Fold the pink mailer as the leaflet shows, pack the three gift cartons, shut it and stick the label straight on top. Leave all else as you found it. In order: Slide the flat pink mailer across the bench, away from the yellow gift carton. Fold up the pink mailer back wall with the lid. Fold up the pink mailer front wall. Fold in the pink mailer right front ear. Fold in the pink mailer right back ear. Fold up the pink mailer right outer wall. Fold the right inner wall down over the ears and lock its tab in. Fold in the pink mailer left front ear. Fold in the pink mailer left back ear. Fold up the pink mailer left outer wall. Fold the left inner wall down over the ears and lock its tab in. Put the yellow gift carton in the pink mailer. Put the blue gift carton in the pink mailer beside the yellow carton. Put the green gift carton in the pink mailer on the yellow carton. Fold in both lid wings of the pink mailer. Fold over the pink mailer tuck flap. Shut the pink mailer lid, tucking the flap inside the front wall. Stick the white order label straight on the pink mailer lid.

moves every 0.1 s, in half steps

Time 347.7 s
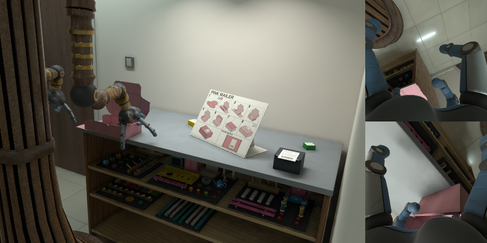C517 R445652678535591521418520553196t500383675i640500660m499641660r466500624e406571562 L313642709482598503403482514179t500559679i630500665m500360661r467500632e294570609

Lt500499499i505500498
Rm505490507 Li504500498
Li504500498
Rm506490507 Lt500499500i504500498
Li504500498
Rm507490507 Li504500498
L525508495499504503500i504500498
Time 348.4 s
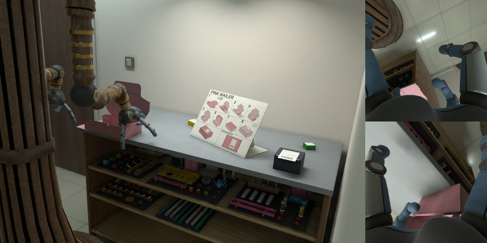C517 R445652678535591521418519554196t500383675i640500660m500641660r466500624e406571562 L313643709482598503403481514177t500557678i638500661m500360661r467500632e294570609

L572522485500510504500
L590524498501512502500
L574514530501508502500
Rm506490507 L561508548
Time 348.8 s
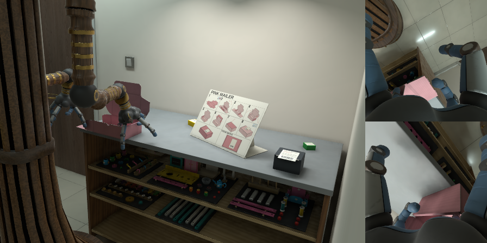C517 R445652678535591520418519554196t500383675i640500660m500641660r466500624e406571562 L331647712479598505404479520177t500557678i641500660m500360661r467500632e297571614

Rm505490507 L559506547
L562504534m499499499
Rm504490507 L569500517m498498498
Rm503490507 L571500495m497497498
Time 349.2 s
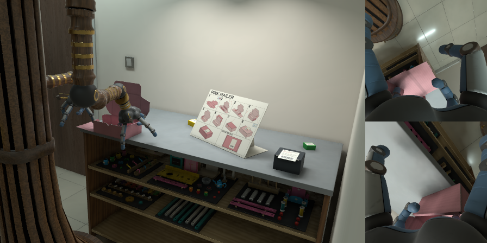C517 R445652678535591521418519554196t500383675i640500660m501641660r466500624e406571562 L345647717479598504404479521175t500557678i641500660m500362662r467500632e304572626

L566500475
Rm502490507 L552500457
L537500447m501496498
L521500456m503497498
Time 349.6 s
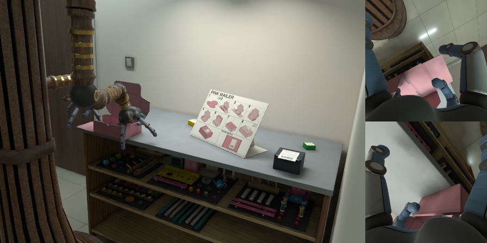C517 R445652678535591521418519553196t500383675i640500660m499641660r466500624e406571562 L356648708479598505404479520179t500557678i641500660m498358660r467500632e304572625

Rm504490507 L508500477m505499499
Lm506502501
Rm506490507 Lm506503501
Rm507490507 Lt500499499m503503502
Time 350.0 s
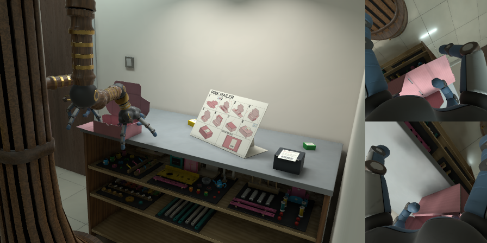C517 R445652678535591521418519553196t500383675i640500660m499641660r466500624e406571562 L356647706480598504404479520177t500557678i641500660m504360661r467500632e304571624

Rm508490507 Lm499503502
L489500518m494502501
L470500549m493501500
Rm506490507 L449500561m493499499
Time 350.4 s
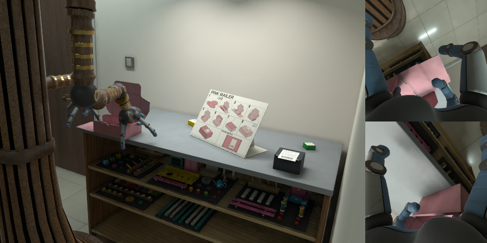C517 R445652678535591520418519554196t500383675i640500660m501642660r466500624e406571562 L352647713480598504404479520173t500556677i641500660m498363662r467500632e305572626

Rm505490507 L432500550m498498499
Rm504490507 L435498555500510500500m502497498
Rm503490507 L452496582500524500500
Rm502490507 L471496608502532499500t500501501m503499499
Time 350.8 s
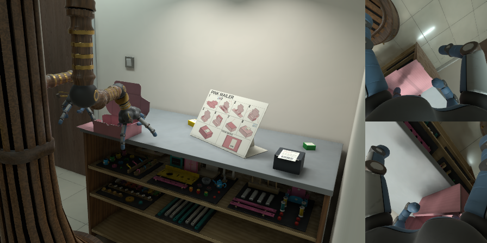C517 R445652678535591520418520554196t500383675i640500660m500641660r466500624e406571562 L340647729481598506407480532175t500556677i641500660m499361661r467500632e306571631

L483496617502536499500
L502496618501536502500m501499499
Rm504490507 L523498615503532501500
L541498610503528501500
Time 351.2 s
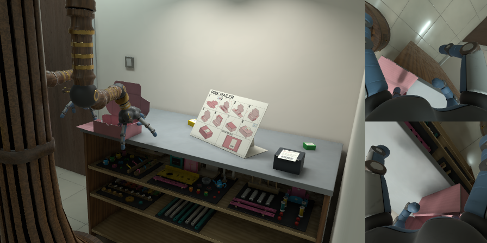C517 R445652678535591521418519553196t500383675i640500660m499641660r466500624e406571562 L342647755483598510419480555176t500557678i641500660m500362661r467500632e315569649

Rm505490507 L552498606503526501500
L569498583503524501500
Rm506490507 L591498541502522499500
L572498490503510498500
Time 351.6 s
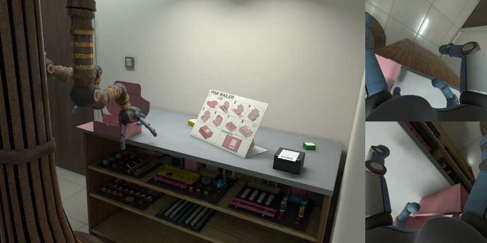C517 R445652678535591521418519553196t500383675i640500660m500641660r466500624e406571562 L359647769485598513429480568176t500557678i641500660m500362661r467500632e324562667

Rm506490507 L515498441503494498500
L474502409502478499500
Rm505490507 L467504395500468500500m500498499
Rm504490507 L480506390500464500500m501496498
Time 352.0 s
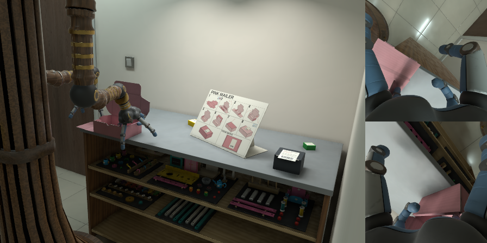C517 R445652678535591520418520554196t500383675i640500660m500641660r466500624e406571562 L355647749483598512418479553176t500557678i641500660m499361661r467500632e319567652

L500506390498460501500
L522504396497458499500m502496497
Rm504490507 L540500411497458499500m503498498
L550500431498462501500m502500499
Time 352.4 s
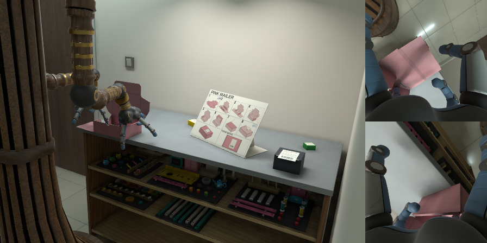C517 R445652678535591521418519554196t500383675i640500660m500641660r466500624e406571562 L360647728481598506405480525177t500557678i641500660m501360661r467500632e314570640

L554502449498464501500m501501501
L542502469497474499500m499502501
L520500487497488499500t500499499m497500500
L503500498m495500499
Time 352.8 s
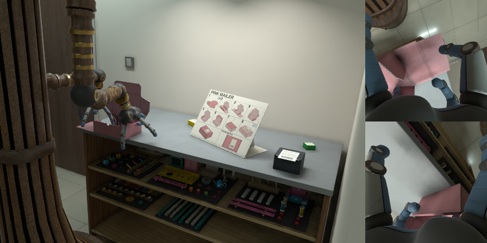C517 R445652678535591521418519553196t500383675i640500660m500641660r466500624e406571562 L367647722479598503403479509174t500556677i641500660m501362662r467500632e316570641

Lm494498499
Lm495497498
Lm498496498
Rm505490507 L482498512500510500500m502496497
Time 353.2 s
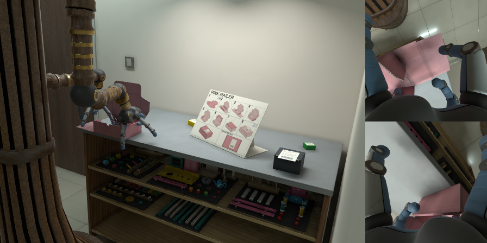C517 R445652678535591521418519553196t500383675i640500660m500641660r466500624e406571562 L367647723480598502403479511177t500556677i641500660m496359660r467500632e316570641

L451498535500530500500m506497498
L422500537499530498500m507500500
L404500517500510496500m507503501
Rm505490507 L402502481501486493500m501502501
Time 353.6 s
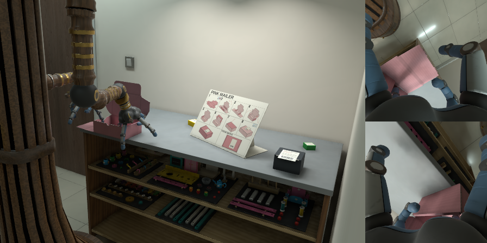C517 R445652678535591521418519553196t500383675i640500660m500641660r466500624e406571562 L350647728483598505405482524176t500556677i641500660m504360660r467500632e311571637

L410508441502466487500m498501501
Rm506490507 L423516412505456484500m496499500
L438522397504454482500
L451526392503452480500
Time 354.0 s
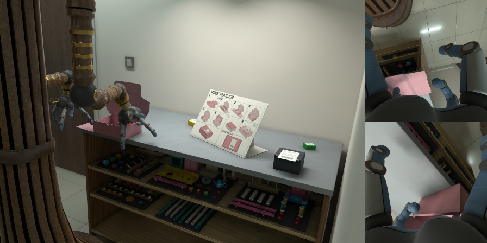C517 R445652678535591520418519554196t500383675i640500660m500641660r466500624e406571562 L334651709495600503401495491176t500556677i641500660m501360661r467500632e297571616

L459528390503450480500m499500500
L469536391503450477500
L484550397508452473500
L500566413514456472500
